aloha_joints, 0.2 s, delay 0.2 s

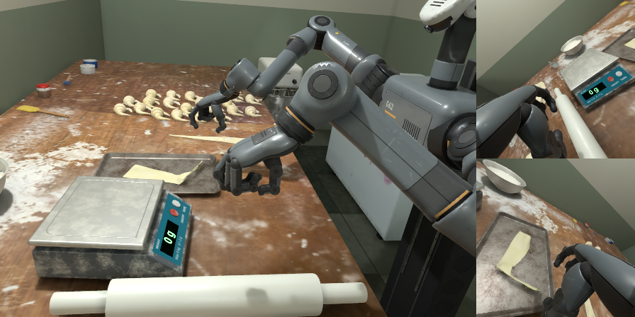R joints 112 83 -120 120 62 -63 98, 601 -295 157, 0 0 -100, 86 -51 0, 39, tips 17 9 115, 27 84 117, 6 44 75, -13 40 67. L joints 38 73 -13 124 66 -90 46, 557 280 262, 0 0 -100, -100 0 0, 20, tips 17 -21 108, 26 -71 109, 6 -44 75, -13 -40 66. Torso joints 626. Camera 656 805 590, -13 -89 -44, -99 11 7
[0.659, 1.279, -0.230, 2.156, 1.147, -1.577, 0.801, 0.21, 0.017, -0.021, 0.108, 0.026, -0.071, 0.109, 0.006, -0.044, 0.075, -0.013, -0.040, 0.066, 1.947, 1.451, -2.094, 2.095, 1.090, -1.094, 1.712, 0.40, 0.017, 0.009, 0.115, 0.027, 0.084, 0.117, 0.006, 0.044, 0.075, -0.013, 0.040, 0.067, 0.626]

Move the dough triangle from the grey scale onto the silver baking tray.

[0.658, 1.280, -0.230, 2.157, 1.147, -1.577, 0.802, 0.21, 0.017, -0.021, 0.108, 0.026, -0.071, 0.109, 0.006, -0.044, 0.074, -0.013, -0.040, 0.066, 1.962, 1.469, -2.085, 2.110, 1.109, -1.105, 1.679, 0.40, 0.017, 0.009, 0.116, 0.027, 0.084, 0.117, 0.006, 0.044, 0.075, -0.013, 0.040, 0.067, 0.626]
